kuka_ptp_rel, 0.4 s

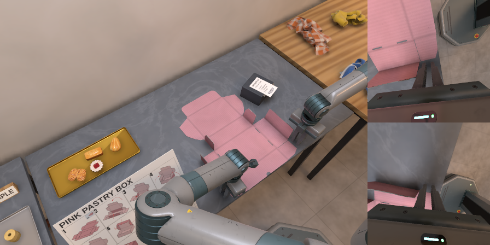R joints 76 43 -110 118 66 -72 -14, 470 -214 19, -1 -4 -100, -99 -10 1, 15. L joints 82 39 -118 119 67 -68 -8, 464 199 19, -1 4 -100, -100 7 1, 15. Torso joints 763. Base. Camera 244 514 1057, 47 -30 -83, -56 -83 -2

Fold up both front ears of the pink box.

R: PTP_REL {A1 -0.32, A2 -1.10, A3 0.22, A4 -0.48, A5 0.11, A6 -0.12, A7 0.45}
L: PTP_REL {A1 -0.20, A2 -1.39, A3 -0.07, A4 -0.50, A5 -0.01, A6 0.05, A7 0.97}
